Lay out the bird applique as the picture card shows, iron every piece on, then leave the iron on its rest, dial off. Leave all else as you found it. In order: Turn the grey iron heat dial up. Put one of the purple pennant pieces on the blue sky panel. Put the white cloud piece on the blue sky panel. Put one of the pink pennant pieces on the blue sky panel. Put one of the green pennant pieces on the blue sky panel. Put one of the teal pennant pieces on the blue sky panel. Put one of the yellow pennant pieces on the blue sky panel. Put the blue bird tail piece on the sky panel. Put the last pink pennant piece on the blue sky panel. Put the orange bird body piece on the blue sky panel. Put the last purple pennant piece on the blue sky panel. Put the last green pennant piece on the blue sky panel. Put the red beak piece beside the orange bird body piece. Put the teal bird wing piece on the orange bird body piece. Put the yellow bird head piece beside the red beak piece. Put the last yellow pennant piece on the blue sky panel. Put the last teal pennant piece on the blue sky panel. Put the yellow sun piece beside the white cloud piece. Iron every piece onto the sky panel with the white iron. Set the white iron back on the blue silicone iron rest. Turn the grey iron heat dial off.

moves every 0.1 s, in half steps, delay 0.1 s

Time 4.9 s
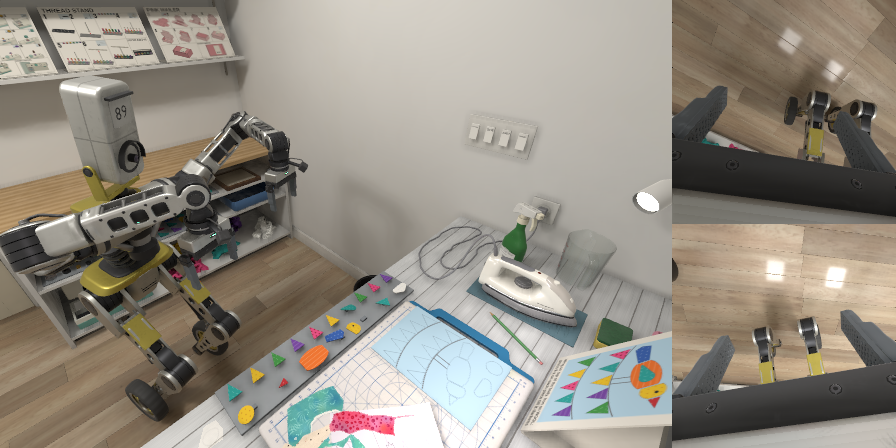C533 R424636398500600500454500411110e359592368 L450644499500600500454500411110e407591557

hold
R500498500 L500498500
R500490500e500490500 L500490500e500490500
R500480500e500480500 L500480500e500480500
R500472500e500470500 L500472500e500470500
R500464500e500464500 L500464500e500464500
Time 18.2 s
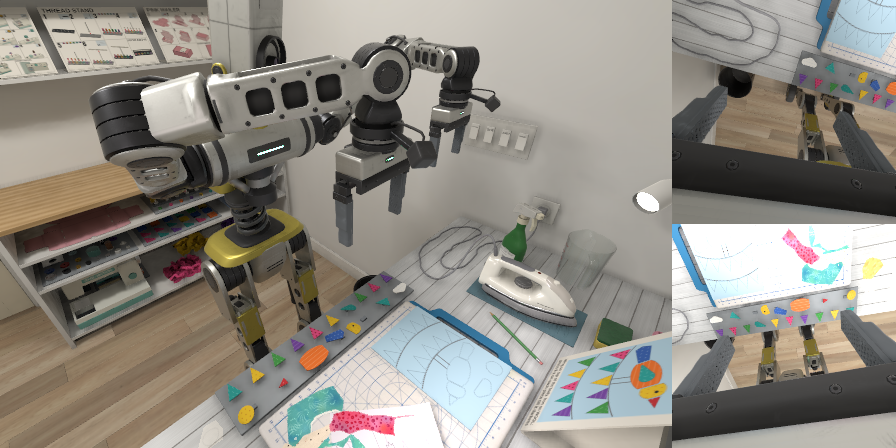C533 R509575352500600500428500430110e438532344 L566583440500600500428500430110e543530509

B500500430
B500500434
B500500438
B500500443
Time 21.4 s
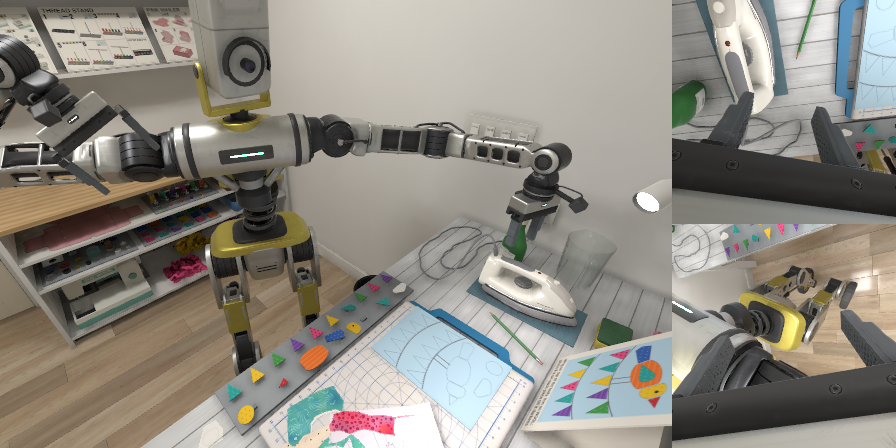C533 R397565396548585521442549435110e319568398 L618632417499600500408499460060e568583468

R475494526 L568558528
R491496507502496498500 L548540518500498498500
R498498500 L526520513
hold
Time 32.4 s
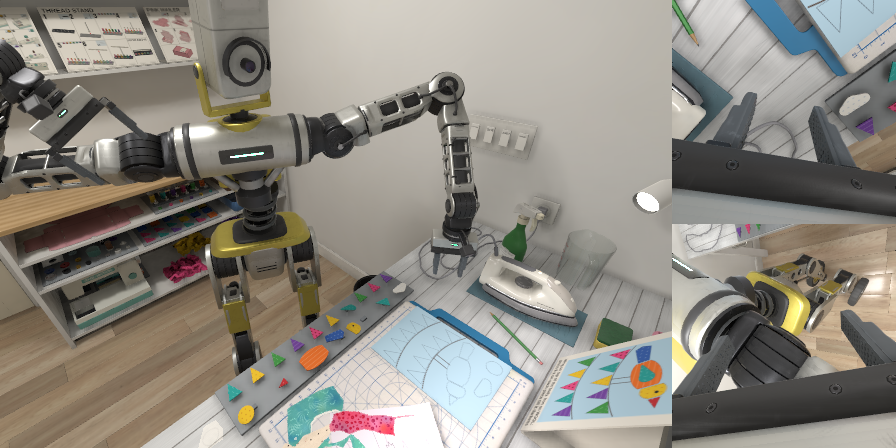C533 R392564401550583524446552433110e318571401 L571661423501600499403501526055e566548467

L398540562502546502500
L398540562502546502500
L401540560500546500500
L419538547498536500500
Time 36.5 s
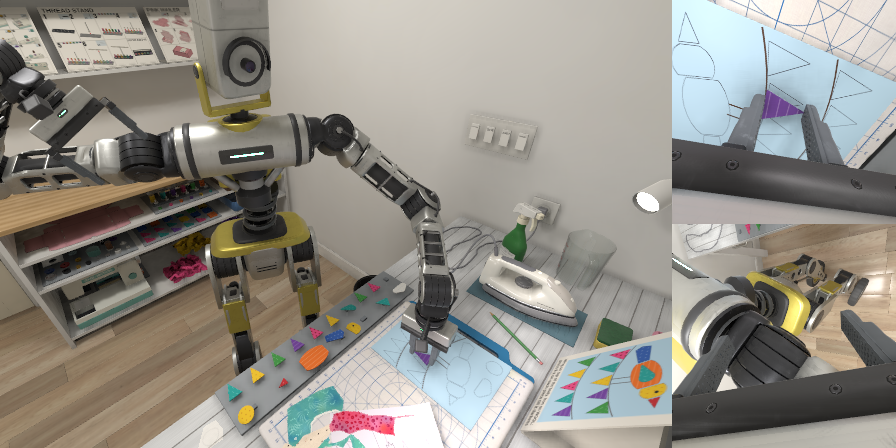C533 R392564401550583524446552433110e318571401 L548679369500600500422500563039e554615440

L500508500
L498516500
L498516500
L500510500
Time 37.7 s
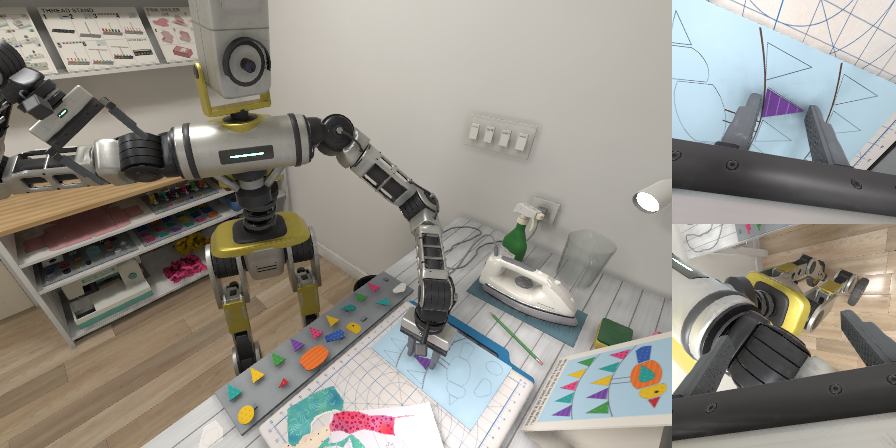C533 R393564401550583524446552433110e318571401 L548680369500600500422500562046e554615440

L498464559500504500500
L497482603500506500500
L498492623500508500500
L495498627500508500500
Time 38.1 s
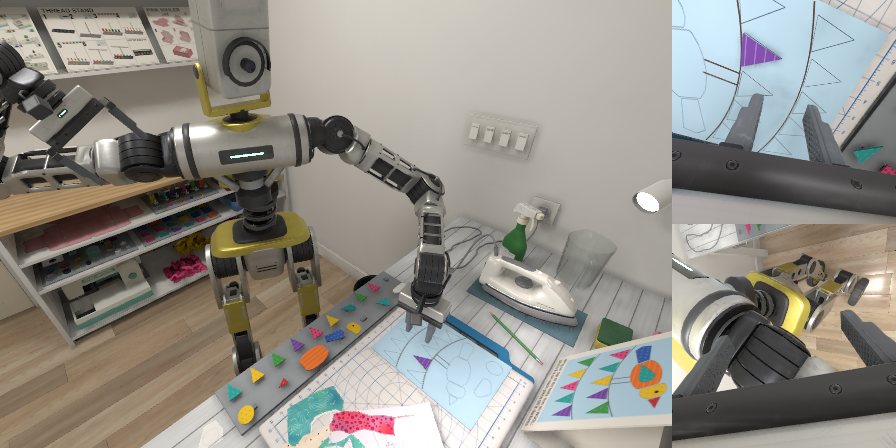C533 R393564401550583524446552433110e318571401 L547675385500600500424500565042e559610452

L495502627500508500500
L497500625500508502500
L497500625502508502500
L496502619502508500500
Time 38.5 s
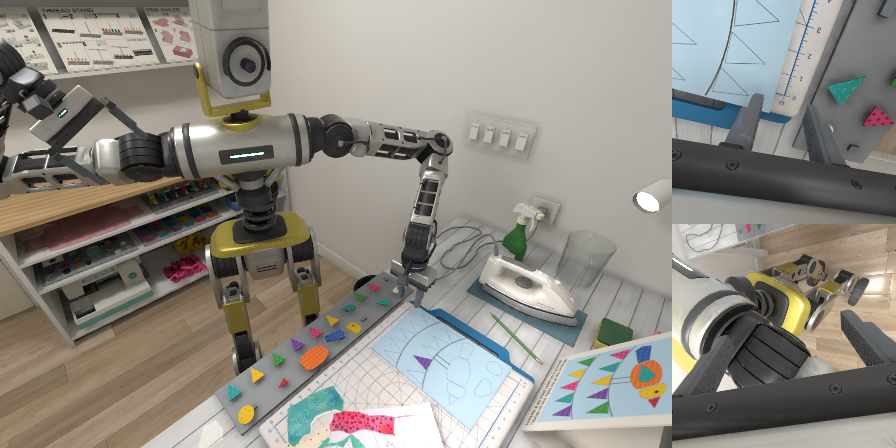C533 R393564401550583524446552433110e318571401 L547675413500600499428501569042e566587471

L495510590502506500500
L496518558
L499514528500502502500
hold
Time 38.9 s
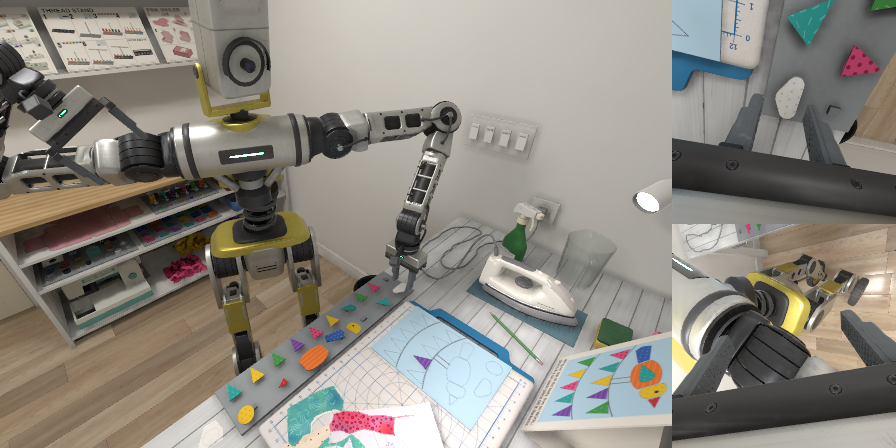C533 R392564401550583524446552433110e318571401 L546677431500600500431500572042e568567471

L502500500
hold
L500504500
L498516498500502498500
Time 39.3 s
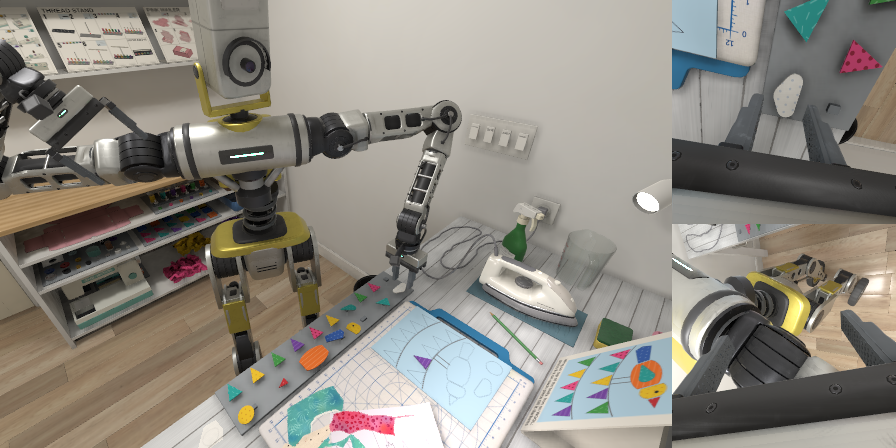C533 R393564401550583524446552433110e318571401 L546678431500600500431500572042e568567471

L496526497
L496526499
L498522500
L500514500
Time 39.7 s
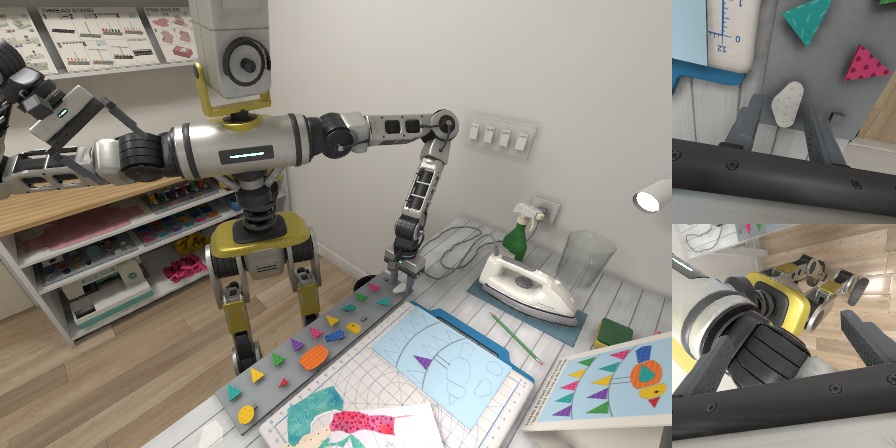C533 R393564401550583524446552433110e318571401 L545683431500600500432500573042e568574473

L500506500500500500481
L500502500
hold
hold
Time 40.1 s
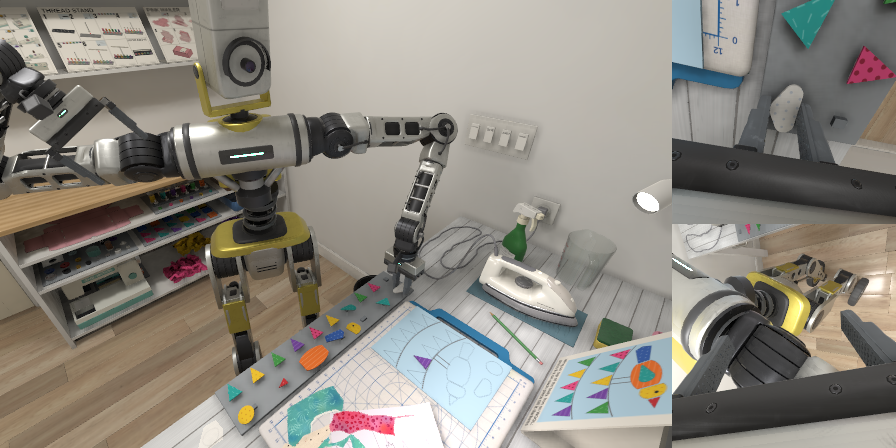C533 R393564401550583524446552433110e318571401 L545684431500600500432500573027e568575473

L500496500
L500476498500500500495
L504456488
L520458451
L537472413
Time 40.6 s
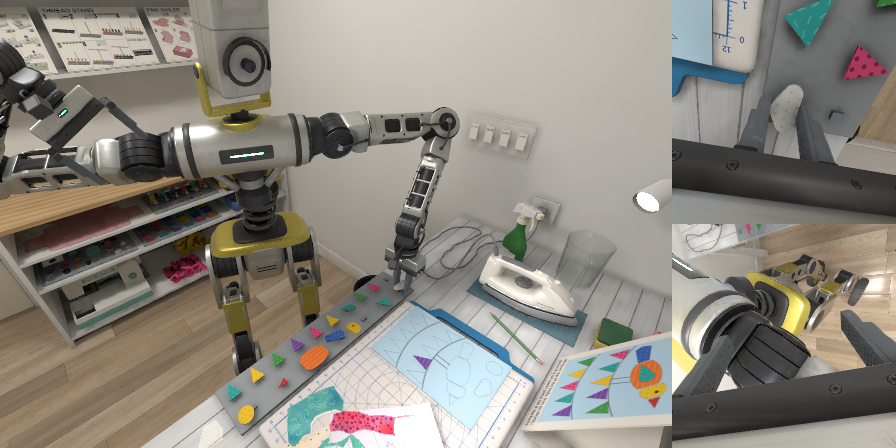C533 R393564401550583524446552433110e318571401 L546679429500600500432501573027e568570471

L546486392
L549496387e487616484
L548500384
L548500384
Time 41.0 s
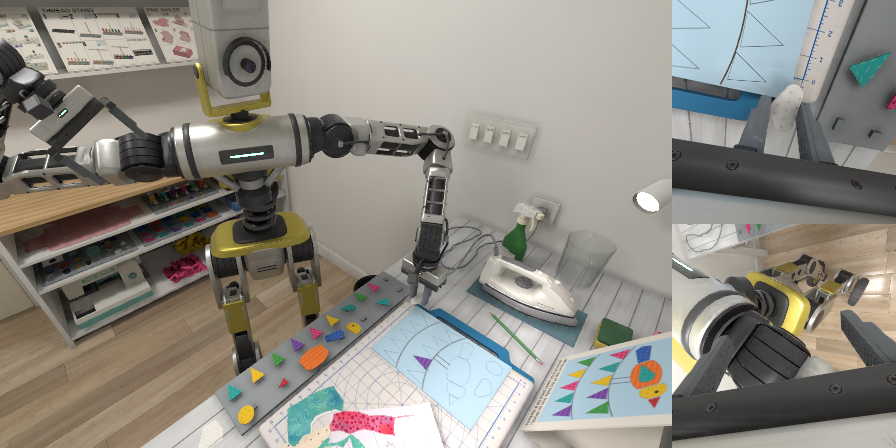C533 R393564401550583524446552433110e318571401 L557675404500600500431500573027e565593468

L550500385
L550500385
L550502385
L551502387
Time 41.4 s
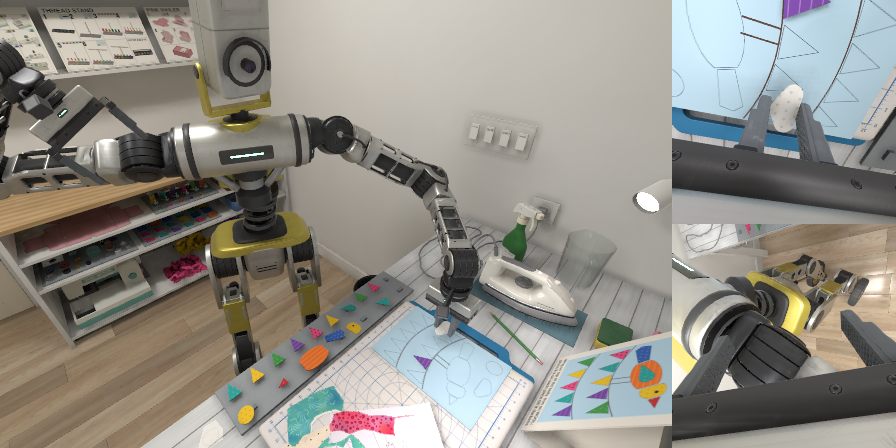C533 R393564401550583524446552433110e318571401 L566675382499600500432499573027e561606452

L548502396
L544502406
L538510421
L527524446
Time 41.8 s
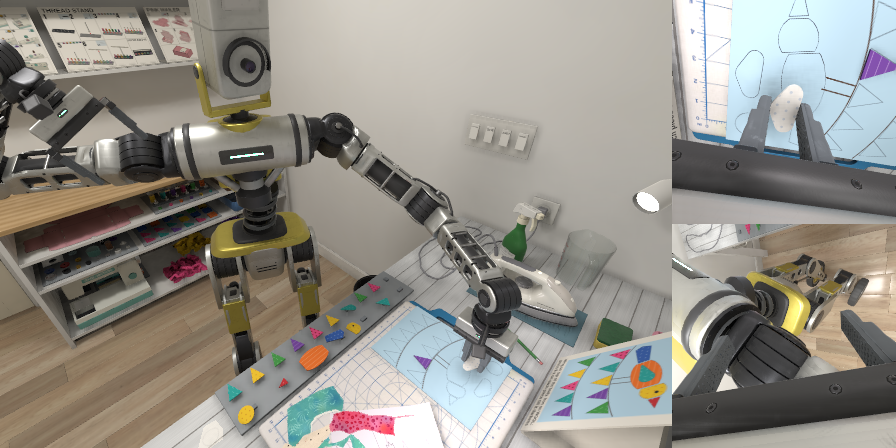C533 R393564401550583524446551433110e318571401 L576675356499600500432499573027e551608420

L517526468
hold
L506504499
hold
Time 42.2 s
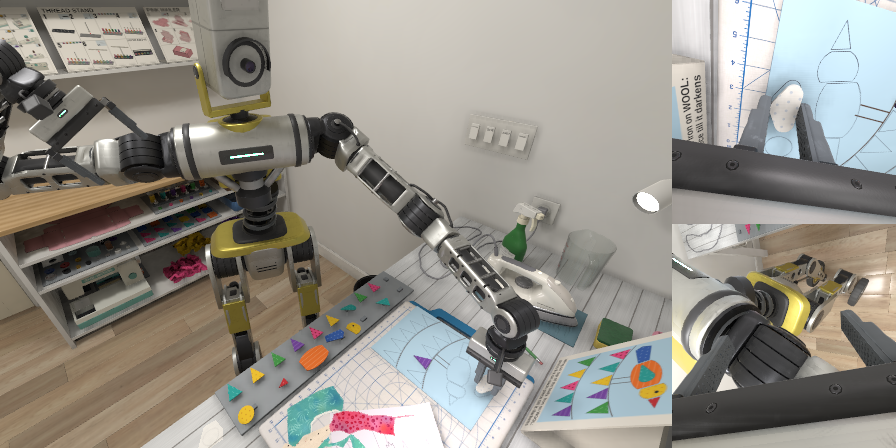C533 R392564401550583524446551433110e318571401 L579679350500600500432500573027e547606413

hold
hold
L500510502
L499520504
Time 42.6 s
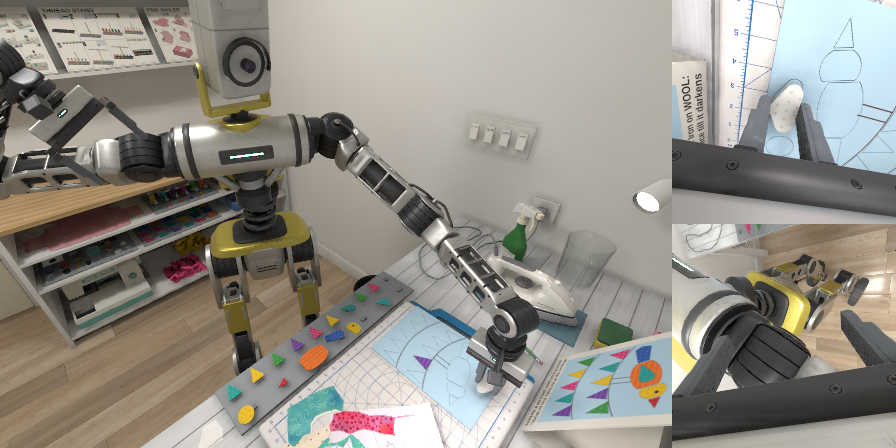C533 R392564401550583524446552433110e318571401 L579679350500600500432500573027e547606413

L500518502
L502510500
L500504500500502500500
L500502500500502500510
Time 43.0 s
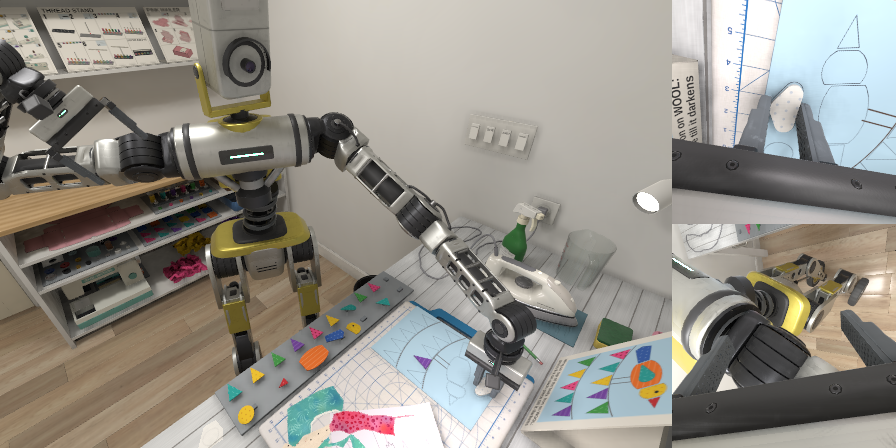C533 R393564401550583524446552433110e318571401 L579682351500600500432500573027e546607412

L500502500500500500507
L500500500
hold
L500496500
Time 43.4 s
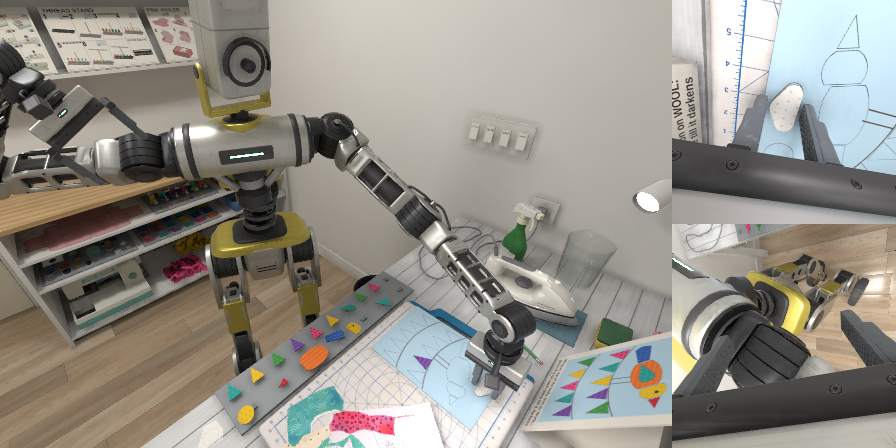C533 R393564401550583524446552433110e318571401 L579683351500600500432500573034e546607412

L497478504
L494460511500500500520
L481466531
L465482551
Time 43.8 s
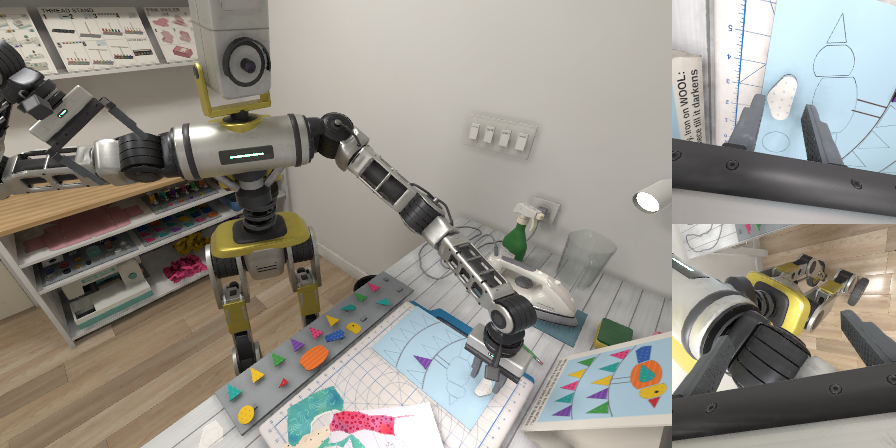C533 R393564401550583524446552433110e318571401 L578677353501600500432501573053e549608416

L457490564
L448494579e532504599
L438500593
L432502602
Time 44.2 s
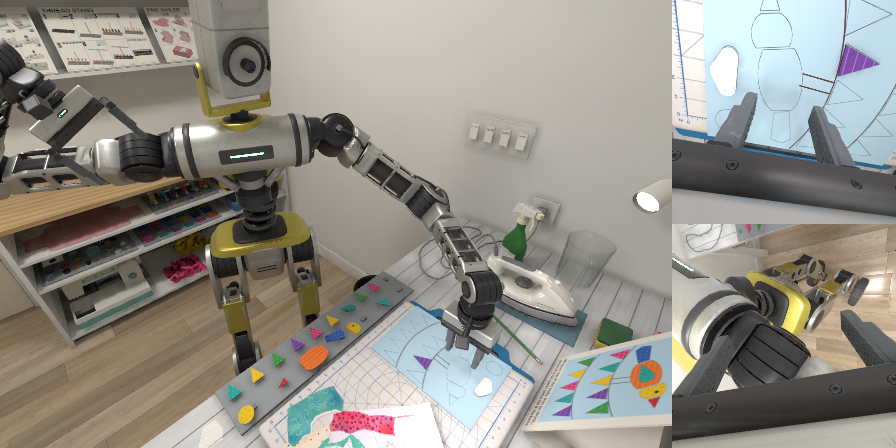C533 R393564401550583524446552433110e318571401 L568675368501600500432501573054e556611436

L430502602
L430500602
L432500602
L432502602
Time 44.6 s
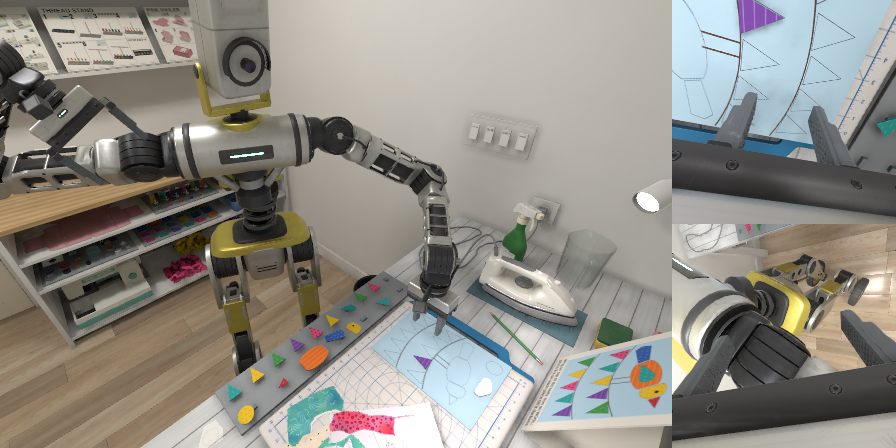C533 R393564401550583524446552433110e318571401 L552675391501600500432501573054e562605459

L430502602
L430502602
L432502602
L432500600
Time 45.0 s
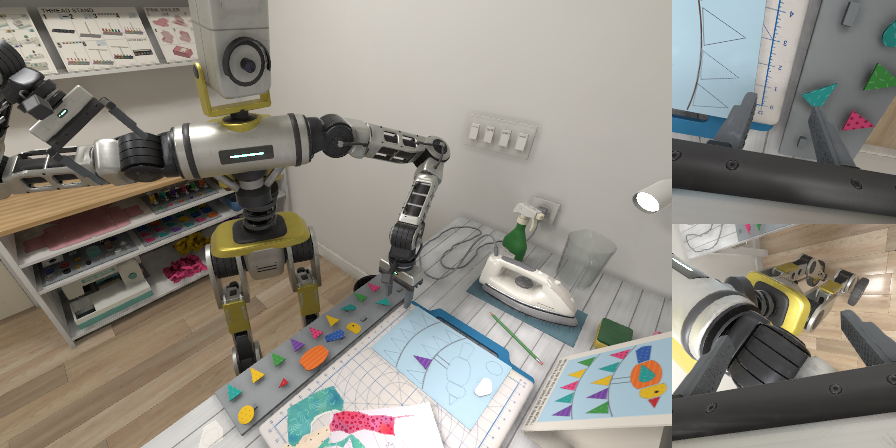C533 R393564401550583524446552433110e318571401 L537675414501600500432501573054e565591471

L435502597
L449510573
L468518545
L484514522
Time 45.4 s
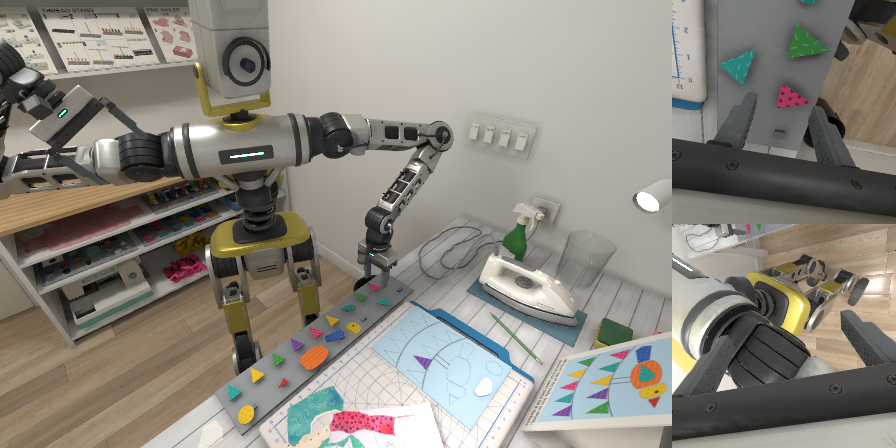C533 R392564401550583524446552433110e318571401 L524677433500600500432501573054e566581475

L497506508
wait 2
L500500500
hold
L500506500500498500500
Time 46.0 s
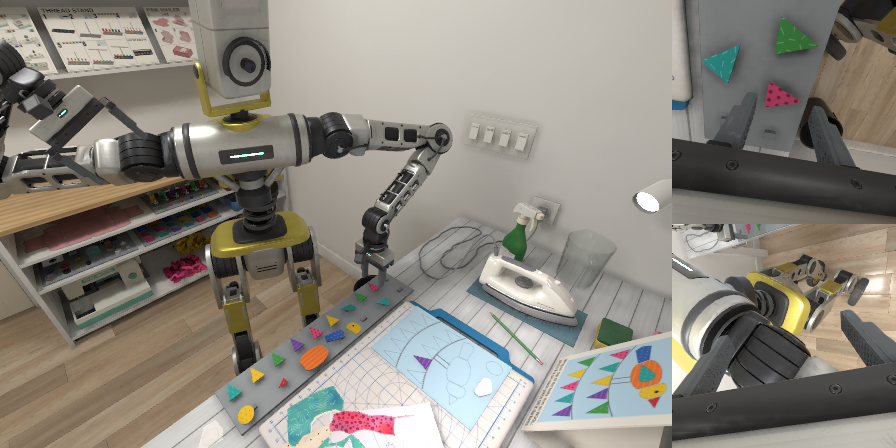C533 R393564401550583524446552433110e318571401 L524678434500600500432500573054e566582475

L500518500
L500526500
L500526500502500500500
L500518500
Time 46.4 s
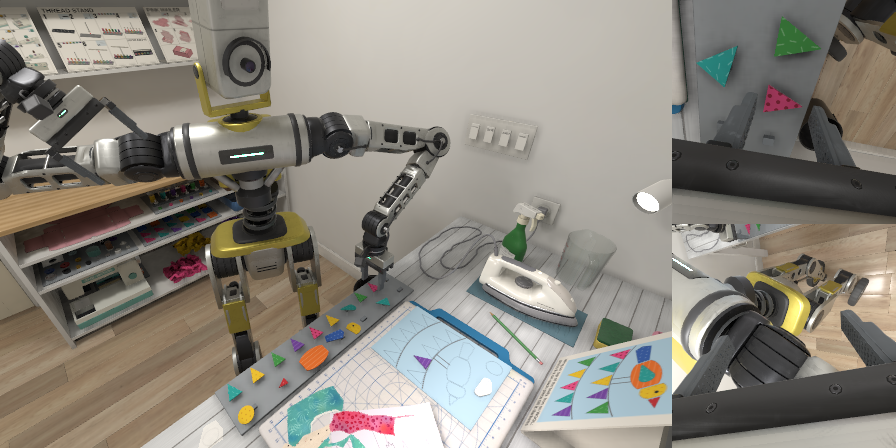C533 R393564401550583524446552433110e318571401 L524681434500600500431500573054e565585476

L500510500
L500504498500500500481
hold
hold
